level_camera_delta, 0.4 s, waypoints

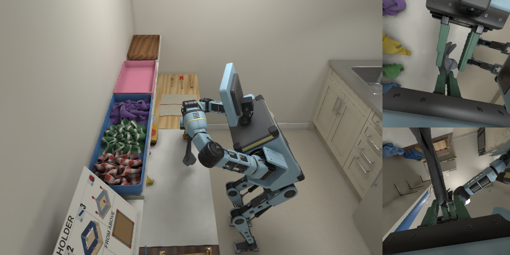R 11 1039 1252, 4 0 -100, 100 -2 4, 37. L 10 1035 1220, 1 100 0, 100 -1 5, 6. Base. Camera 1348, 1 62 78, 100 -2 0

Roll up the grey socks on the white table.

R500500500500500500496 L500500500500500500501 B500500500
